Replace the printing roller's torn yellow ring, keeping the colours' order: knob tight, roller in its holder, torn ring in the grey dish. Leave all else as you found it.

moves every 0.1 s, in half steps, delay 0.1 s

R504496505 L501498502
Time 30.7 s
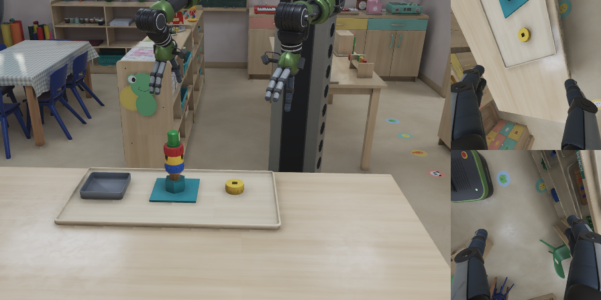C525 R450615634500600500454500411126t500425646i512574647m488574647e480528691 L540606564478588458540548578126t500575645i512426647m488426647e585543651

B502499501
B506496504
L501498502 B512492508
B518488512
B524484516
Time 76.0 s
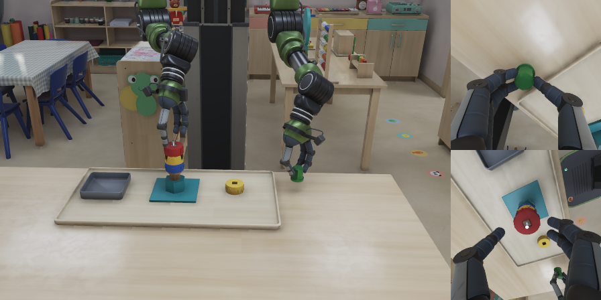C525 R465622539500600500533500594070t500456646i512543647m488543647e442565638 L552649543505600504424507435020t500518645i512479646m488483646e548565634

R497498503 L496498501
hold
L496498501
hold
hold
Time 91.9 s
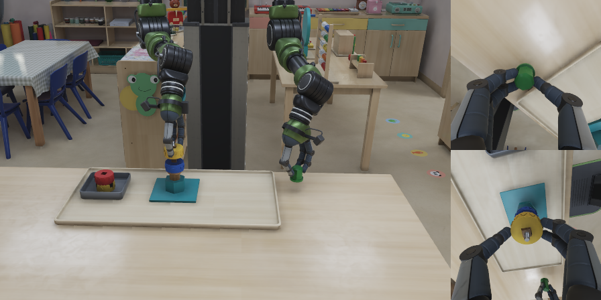C525 R465633540500600501513499599046t500469645i512531647m488532646e441572639 L551649543505600504424507435020t500519645i512479646m488483646e548572635

R501514502
hold
hold
hold
R499502502t500511498i500490498m500491499
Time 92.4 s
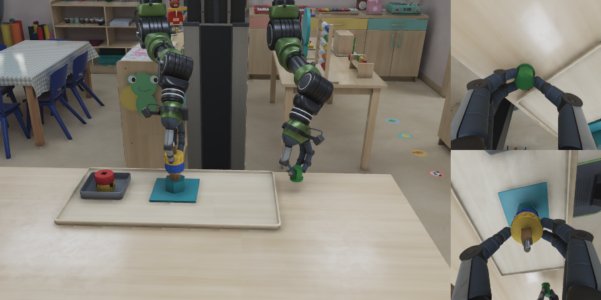C525 R465636539500600500513500599046t500469645i512532647m488532646e441572639 L551649543505600504424507435020t500519645i512479646m488483646e548572635

R499500502t500504500i500497500m500497500
R499496502t500499500i500501500m500501500
R499486502t500498500i500502500m500502500
R499456502t500497500i500503500m500503500
R494422502t500496500i500504500m500504500
R472406504498506501500t500494500i500506500m500506500
R443414503500514500500m500504500
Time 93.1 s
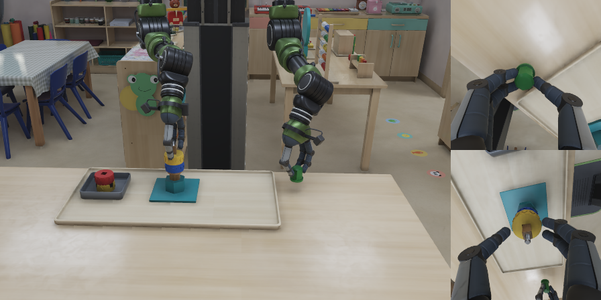C525 R465628539500600500513500599054t500464645i512536647m488536647e440572639 L551649543505600504424507435020t500519645i512479646m488483646e548572635

R407446503500524500500t500496500i500503500
R382478501500530500500m500501500
R368510501500532500500
R364532504500532500500
R368548503500528500500
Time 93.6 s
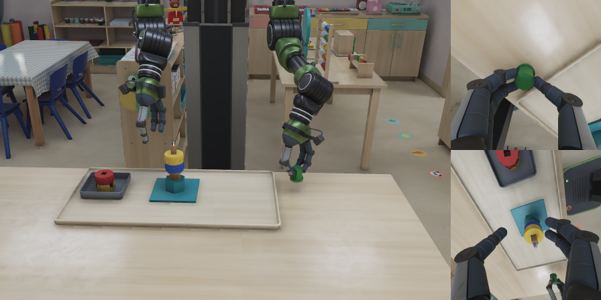C525 R445621539501600500530500596062t500460645i512539647m488539647e436573642 L551649543505600504424507435020t500519645i512479646m488483646e548572635

R372560504500526500500 Li500524489m500514495
R379568504501524502500
R387574504501522502500
R412582503499516502500
R438588502498512501500
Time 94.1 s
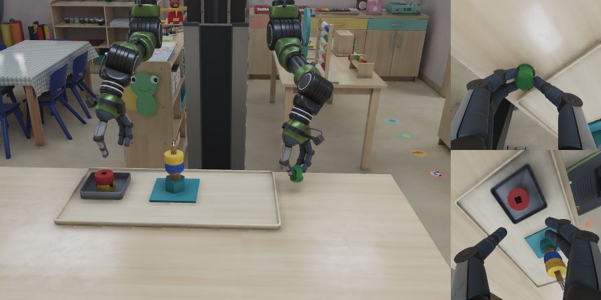C525 R420634540501600501546499589062t500460645i512539647m488539647e433573641 L551649543505600504424507435020t500519645i512480646m488483646e548572635

R468578503
R486558504
R497532503
hold
hold
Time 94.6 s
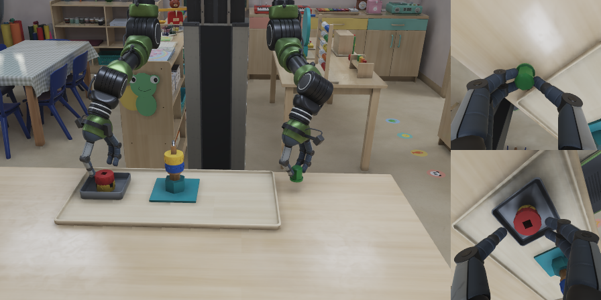C525 R414647540501600500549500587062t500460645i512539647m488539647e432572639 L551649543506600504424507435020t500519645i512480646m488483646e548572635

hold
hold
R499508502t500505500i500495500m500495500
R499518502
R499528502t500505500i500495500m500495500
R498530501t500505500i500495500m500495500
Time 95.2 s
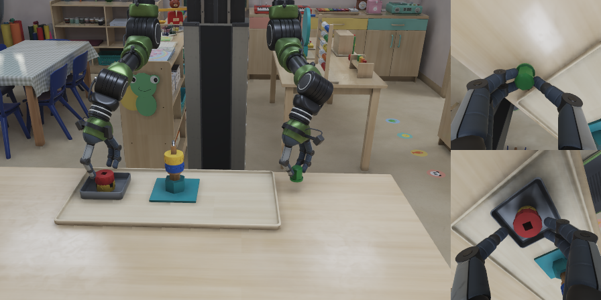C525 R414649540501600500549500587055t500463645i512536647m488535647e432572639 L551649543506600504424507435020t500519645i512480646m488483646e548572635

R498522501t500505500i500495500m500495500
Rt500505500i500495500m500495500
R501506502t500501500i500499500m500499500
Rt500506499i500495499m500496499
Rt500512497i500491498m500491498
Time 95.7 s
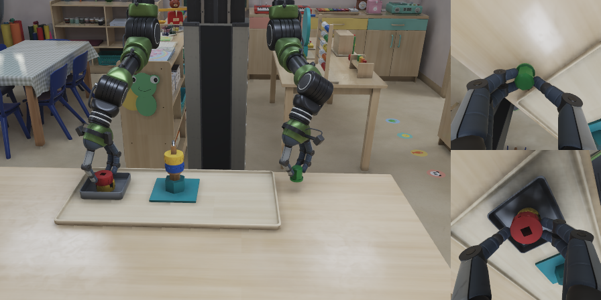C525 R414652540501600500549500587048t500467645i512532647m488532647e432572638 L551649543506600504424507435020t500519645i512480646m488483646e548572635

R501500502t500516496i500488497m500488497
R501480504
R501456504500498500500i500488498m500488498
R509422502500492500500
R523398500500488500500
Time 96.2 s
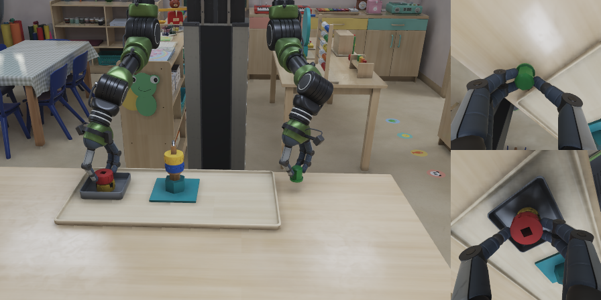C525 R414649540501600500549500587046t500468645i512531646m488531646e432572639 L551649543506600504424507435020t500519645i512480646m488483646e548572635

R546390500500486500500
R567396502500486500500
R585406501500486500500
R596414501500488500500
R602420501500488500500
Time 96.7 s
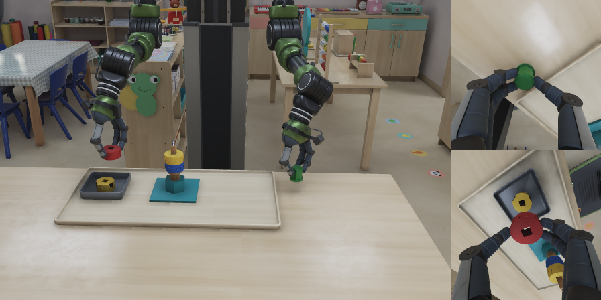C525 R425629540500600500541500591046t500468645i512531647m488531646e434573643 L551649543506600504424507435020t500519645i512480646m488483646e548572635

R606426500502488499500
R608436501502490499500
R612448500502492499500
R612466500
R610482501
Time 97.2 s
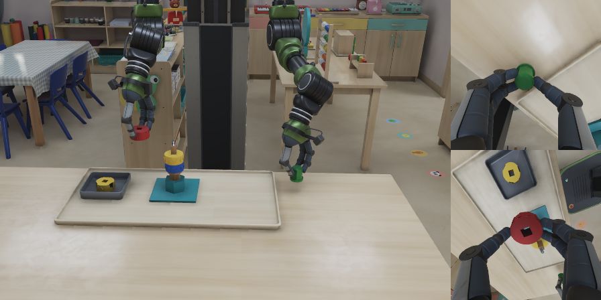C525 R447616539500600500534500594046t500468645i512531647m488531646e438572640 L551649543506600504424507435020t500519645i512480646m488483646e548572635

R598500500
R581514501499500498500
R552522502
R526520503
R507512502
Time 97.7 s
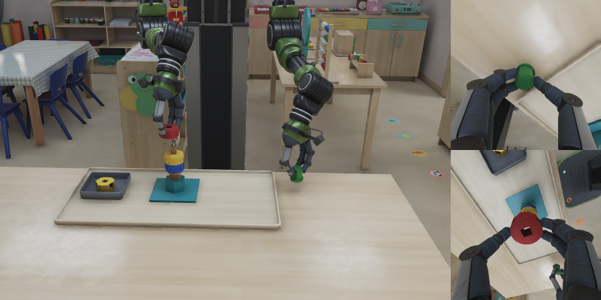C525 R464617539500600500534500594046t500468645i512531647m488531646e442571637 L551649543505600504424507435020t500519645i512480646m488483646e548572635

R501506502
hold
hold
hold
R499502504
R502508508
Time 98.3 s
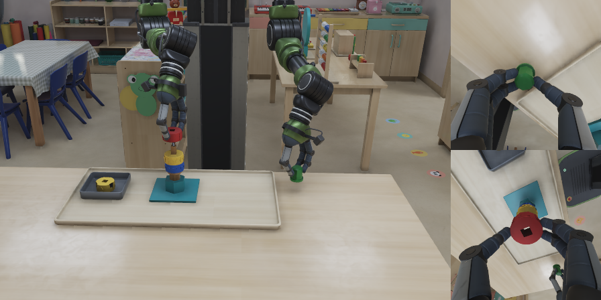C525 R465618539500600500534500594046t500468645i512531647m488531646e442571637 L551649543505600504424507435020t500519645i512480646m488483646e548572635

R500522508
R502534506
R499540504
R499542502
R499542502
